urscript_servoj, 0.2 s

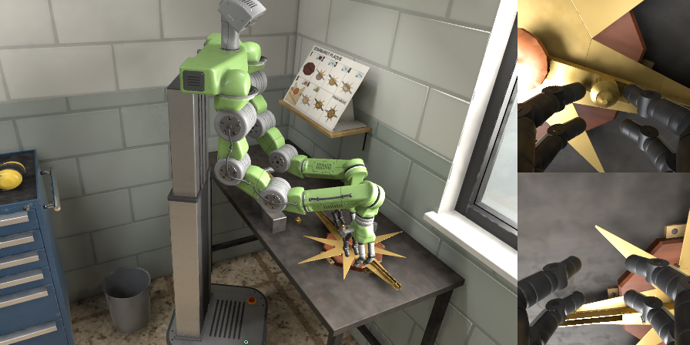R joints 11 -2 52 59 126 140 -1, 520 -285 921, 0 0 -100, -43 90 0, 38, tips 19 -27 146, 18 27 147, -18 27 146, -18 -27 146. L joints -29 21 13 71 130 133 118, 511 -42 878, 0 0 -100, -75 66 0, 32, tips 18 24 146, 18 -24 146, -18 -24 146, -18 24 146. Torso joints 771. Base. Camera 240 -1457 1864, -5 88 -48, 100 8 5
servoj([0.1943, -0.0330, 0.9060, 1.0288, 2.1974, 2.4456, -0.0155]) # right
rq_move(178) # right
set_thumb([0.019, -0.027, 0.146]) # right
set_index([0.018, 0.027, 0.147]) # right
set_middle([-0.018, 0.027, 0.146]) # right
set_ring([-0.018, -0.027, 0.146]) # right
servoj([-0.5107, 0.3735, 0.2310, 1.2395, 2.2759, 2.3294, 2.0663]) # left
rq_move(190) # left
set_thumb([0.018, 0.024, 0.146]) # left
set_index([0.018, -0.024, 0.146]) # left
set_middle([-0.018, -0.024, 0.146]) # left
set_ring([-0.018, 0.024, 0.146]) # left
set_torso([0.771])
set_base([0.000, 0.000, 0.0000])

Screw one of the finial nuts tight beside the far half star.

set_index([0.018, 0.027, 0.146]) # right
set_middle([-0.018, 0.027, 0.147]) # right
servoj([-0.5073, 0.3590, 0.2012, 1.3052, 2.2565, 2.3684, 2.5614]) # left
set_middle([-0.018, -0.025, 0.147]) # left
set_base([0.000, 0.000, -0.0004])
